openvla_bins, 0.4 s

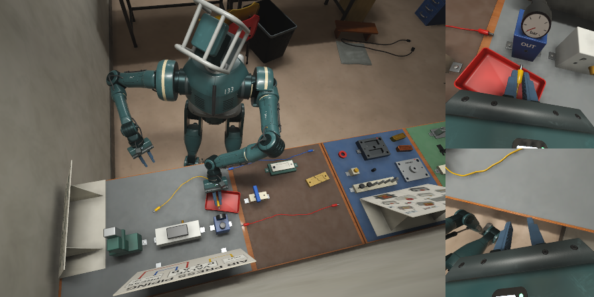R -378 71 1248, 26 76 60, -79 52 -32, 32. L -23 261 1181, 11 94 32, -98 16 -15, 11. Base. Camera 1223, 5 -46 -89

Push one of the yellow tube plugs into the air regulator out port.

128 128 128 128 128 128 73 129 148 117 128 127 126 0 128 128 128
